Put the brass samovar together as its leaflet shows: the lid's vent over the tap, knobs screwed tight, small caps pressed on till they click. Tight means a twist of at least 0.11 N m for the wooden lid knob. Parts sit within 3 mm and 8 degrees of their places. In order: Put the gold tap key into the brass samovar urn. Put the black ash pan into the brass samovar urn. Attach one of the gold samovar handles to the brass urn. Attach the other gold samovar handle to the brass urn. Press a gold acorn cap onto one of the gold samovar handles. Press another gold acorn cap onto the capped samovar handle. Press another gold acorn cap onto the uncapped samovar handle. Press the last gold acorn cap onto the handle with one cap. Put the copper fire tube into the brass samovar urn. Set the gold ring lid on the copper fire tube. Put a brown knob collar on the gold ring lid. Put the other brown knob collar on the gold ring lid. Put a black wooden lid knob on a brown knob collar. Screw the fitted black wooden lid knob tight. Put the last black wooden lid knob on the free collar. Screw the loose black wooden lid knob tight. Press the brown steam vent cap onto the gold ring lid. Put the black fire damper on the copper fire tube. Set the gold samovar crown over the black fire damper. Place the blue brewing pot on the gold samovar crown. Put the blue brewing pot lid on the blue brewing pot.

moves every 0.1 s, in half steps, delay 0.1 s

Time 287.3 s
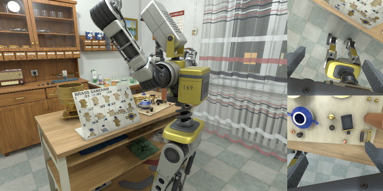C515 R528550634500600500536500593110e591512595 L463500481500600500553500585110e466469416

B514501583
B515501585
L501500498 B515501587
B515501587
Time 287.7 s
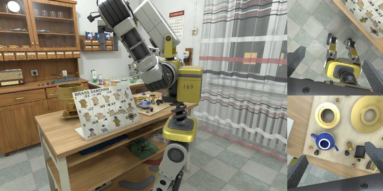C515 R483550627500600500512500599110e554512604 L458500463500600500531500595110e476469400

B515501587
B515501587
B515501587
B514502586
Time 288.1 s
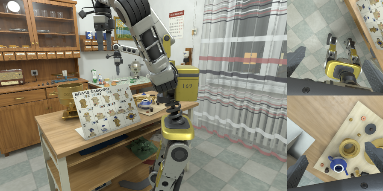C515 R439550608501600500486500599110e514512604 L458500443500600500505500600110e492469387

B514502584
B514501581
B514500579
B513501577
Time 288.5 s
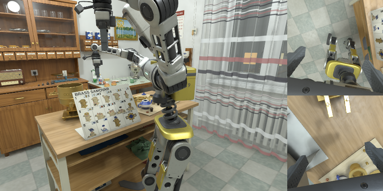C515 R404550580501600500462500592110e477512594 L462500424500600500481500598110e509469378

B513501573
L501500498 B512501569
B511500565
B510501561
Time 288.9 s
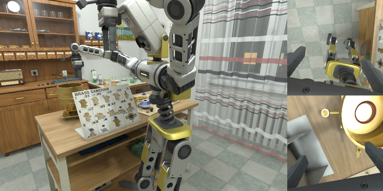C515 R380550549501600500443500582110e448512578 L470500409500600500460500592110e526469374

B510501556
B509500551
B508500546
R500500504 B507500540
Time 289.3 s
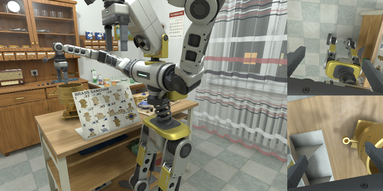C515 R366550523500600500431500572110e427512561 L477500399500600500446500584110e539469374

B506500534
L500500500 B504500528
B503500522
L499500502 B503500515
